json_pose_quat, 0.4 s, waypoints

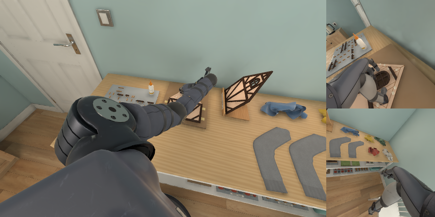R 324 -487 409, 0 0 -100, 100 0 0, 96, tips 15 -12 123, 21 106 124, 4 106 125, -13 107 122, -28 104 102. L 601 495 27, 19 13 -97, 60 -80 1, 36, tips 15 -12 111, 15 -83 116, 7 -43 70, -9 -41 63, -21 -40 56. Base. Head 55 50. Camera 94 63 652, 37 52 -77, 82 -58 0
{"right": {"position": [0.324, -0.487, 0.409], "rotation": [0.000, 0.707, 0.707, 0.000], "gripper": 0.096, "thumb": [0.015, -0.012, 0.123], "index": [0.021, 0.106, 0.124], "middle": [0.004, 0.106, 0.125], "ring": [-0.013, 0.107, 0.122], "little": [-0.028, 0.104, 0.102]}, "left": {"position": [0.601, 0.495, 0.027], "rotation": [0.030, -0.942, -0.315, -0.110], "gripper": 0.036, "thumb": [0.015, -0.012, 0.111], "index": [0.015, -0.083, 0.116], "middle": [0.007, -0.043, 0.070], "ring": [-0.009, -0.041, 0.063], "little": [-0.021, -0.040, 0.056]}, "base": [0.000, 0.000, 0.000], "head": [0.956, 0.874]}

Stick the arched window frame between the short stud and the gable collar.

{"left": {"position": [0.606, 0.487, 0.025], "rotation": [0.007, -0.943, -0.313, -0.116], "gripper": 0.038, "thumb": [0.014, -0.010, 0.113], "index": [0.015, -0.084, 0.115], "middle": [0.007, -0.043, 0.073], "ring": [-0.009, -0.040, 0.066], "little": [-0.021, -0.040, 0.058]}, "head": [0.955, 0.873]}
